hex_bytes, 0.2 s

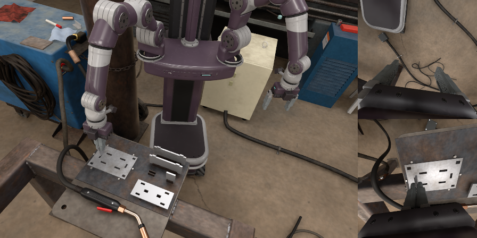R -250 786 544, -4 99 -13, 96 0 -29, 5. L 494 705 745, 0 100 0, 100 0 2, 94. Base. Camera 1528, 6 74 67, 100 -8 0

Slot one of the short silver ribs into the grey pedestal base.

8097AC81080F8028ACFFF800800800800800800000800800800
